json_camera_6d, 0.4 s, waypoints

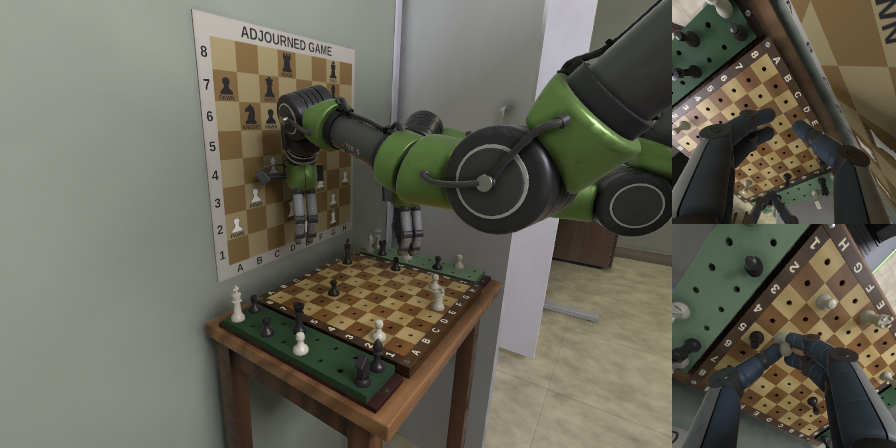R 145 50 770, 4 98 18, 20 17 -96, 0, tips 0 -9 144, 12 10 147, -12 7 145. L -66 18 713, 0 97 26, -25 -25 93, 19, tips 0 18 145, 12 -18 147, -12 -18 146. Base. Camera 327, 0 -96 -28
{"right": {"position": [0.145, 0.050, 0.770], "rotation": [0.978, -0.075, 0.193, 0.203, 0.167, -0.965], "gripper": 0.000, "thumb": [0.000, -0.009, 0.144], "index": [0.012, 0.010, 0.147], "middle": [-0.012, 0.007, 0.145]}, "left": {"position": [-0.066, 0.018, 0.713], "rotation": [-0.968, 0.065, -0.244, -0.252, -0.253, 0.934], "gripper": 0.019, "thumb": [0.000, 0.018, 0.145], "index": [0.012, -0.018, 0.147], "middle": [-0.012, -0.018, 0.146]}, "base": [0.000, 0.000, 0.000]}

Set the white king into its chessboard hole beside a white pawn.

{"right": {"position": [0.095, 0.074, 0.710], "rotation": [0.978, -0.072, 0.194, 0.204, 0.165, -0.965], "gripper": 0.002, "thumb": [0.000, -0.010, 0.144], "index": [0.012, 0.008, 0.146], "middle": [-0.012, 0.009, 0.146]}, "left": {"position": [-0.136, 0.052, 0.630], "rotation": [-0.960, 0.078, -0.270, -0.281, -0.264, 0.923], "gripper": 0.019, "thumb": [0.000, 0.018, 0.145], "index": [0.012, -0.017, 0.147], "middle": [-0.012, -0.018, 0.146]}, "base": [0.000, 0.000, 0.000]}
